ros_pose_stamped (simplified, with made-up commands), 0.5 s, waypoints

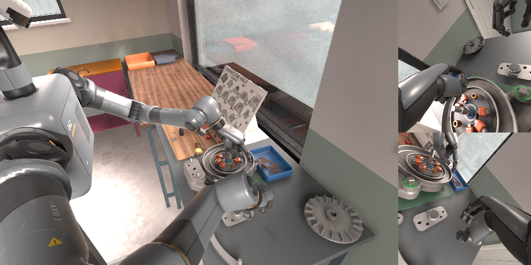R 531 -253 131, 0 -2 -100, 91 42 -1, 29, tips 17 24 124, 26 70 125, 6 70 125, -13 40 66. L 589 -16 136, -1 0 -100, -82 57 1, 0, tips 35 -77 95, 30 -110 120, 6 -40 64, -13 -38 59. Base. Camera 286 -575 702, 24 78 -58, 93 -35 -8
right_pose: {position: {x: 0.5312, y: -0.2531, z: 0.1307}, orientation: {x: 0.540, y: 0.842, z: -0.010, w: 0.007}}
right_gripper: {position: 0.0293}
right_thumb: {thumb_x: 0.0171, thumb_y: 0.0240, thumb_z: 0.1235}
right_index: {index_x: 0.0256, index_y: 0.0700, index_z: 0.1247}
right_middle: {middle_x: 0.0056, middle_y: 0.0695, middle_z: 0.1248}
right_ring: {ring_x: -0.0131, ring_y: 0.0401, ring_z: 0.0664}
left_pose: {position: {x: 0.5890, y: -0.0158, z: 0.1356}, orientation: {x: 0.463, y: -0.887, z: -0.004, w: 0.002}}
left_gripper: {position: 0.0000}
left_thumb: {thumb_x: 0.0354, thumb_y: -0.0772, thumb_z: 0.0946}
left_index: {index_x: 0.0295, index_y: -0.1101, index_z: 0.1205}
left_middle: {middle_x: 0.0056, middle_y: -0.0401, middle_z: 0.0644}
left_ring: {ring_x: -0.0130, ring_y: -0.0375, ring_z: 0.0593}
base: {forward: 0.0000, left: 0.0000, turn_left: 0.000}

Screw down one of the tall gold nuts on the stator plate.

right_pose: {position: {x: 0.5309, y: -0.2530, z: 0.1309}, orientation: {x: 0.540, y: 0.842, z: -0.010, w: 0.007}}
right_gripper: {position: 0.0296}
right_thumb: {thumb_x: 0.0172, thumb_y: 0.0236, thumb_z: 0.1236}
right_index: {index_x: 0.0252, index_y: 0.0702, index_z: 0.1247}
right_middle: {middle_x: 0.0056, middle_y: 0.0697, middle_z: 0.1249}
right_ring: {ring_x: -0.0131, ring_y: 0.0401, ring_z: 0.0666}
left_pose: {position: {x: 0.5360, y: -0.0031, z: 0.1549}, orientation: {x: 0.689, y: -0.724, z: -0.004, w: 0.006}}
left_thumb: {thumb_x: 0.0358, thumb_y: -0.0769, thumb_z: 0.0947}
left_index: {index_x: 0.0300, index_y: -0.1100, index_z: 0.1205}
left_middle: {middle_x: 0.0056, middle_y: -0.0401, middle_z: 0.0642}
left_ring: {ring_x: -0.0128, ring_y: -0.0371, ring_z: 0.0597}
